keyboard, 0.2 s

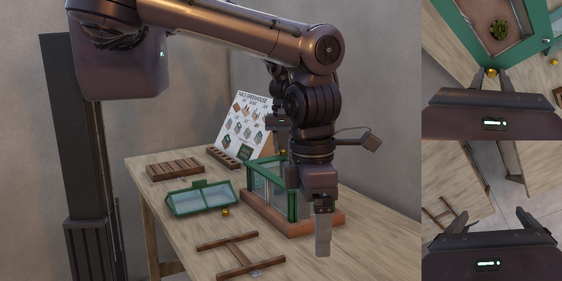R 145 318 578, 0 100 0, 0 0 -100, 110. L 218 397 1264, 0 100 0, -96 0 28, 34. Base. Camera 1391, -2 27 96, 100 7 0

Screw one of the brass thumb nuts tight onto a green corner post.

L> q18
